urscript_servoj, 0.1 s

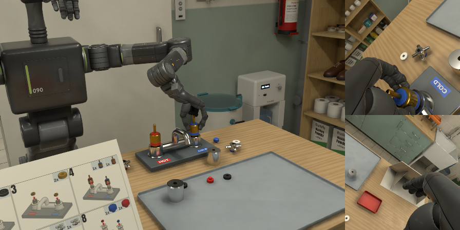R joints 139 3 -75 64 -90 107 -118, 436 38 1341, 0 0 -100, 100 0 0, 96, tips 15 -12 123, 21 106 124, 4 106 125, -13 107 122, -28 104 102. L joints 102 62 -101 107 61 -105 120, 465 407 939, 0 0 -100, -20 -98 0, 26, tips 16 -26 124, 24 -67 125, 6 -67 125, -10 -43 56, -22 -42 51. Torso joints 260. Camera 1453 -177 1402, -84 43 -34, 46 88 -4
servoj([2.4206, 0.0586, -1.3134, 1.1188, -1.5673, 1.8676, -2.0664]) # right
rq_move(0) # right
set_thumb([0.015, -0.012, 0.123]) # right
set_index([0.021, 0.106, 0.124]) # right
set_middle([0.004, 0.106, 0.125]) # right
set_ring([-0.013, 0.107, 0.122]) # right
set_little([-0.028, 0.104, 0.102]) # right
servoj([1.7857, 1.0881, -1.7649, 1.8707, 1.0671, -1.8314, 2.0965]) # left
rq_move(186) # left
set_thumb([0.016, -0.026, 0.124]) # left
set_index([0.024, -0.067, 0.125]) # left
set_middle([0.006, -0.067, 0.125]) # left
set_ring([-0.010, -0.043, 0.056]) # left
set_little([-0.022, -0.042, 0.051]) # left
set_torso([0.260])

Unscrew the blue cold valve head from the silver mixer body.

servoj([2.4291, 0.0532, -1.3113, 1.1069, -1.5662, 1.8716, -2.0718]) # right
servoj([1.8441, 0.9802, -1.8451, 1.7215, 1.2380, -1.9450, 2.3819]) # left
rq_move(225) # left
set_thumb([0.016, -0.039, 0.121]) # left
set_index([0.023, -0.062, 0.124]) # left
set_middle([0.006, -0.062, 0.123]) # left
set_little([-0.021, -0.041, 0.051]) # left
set_torso([0.257])
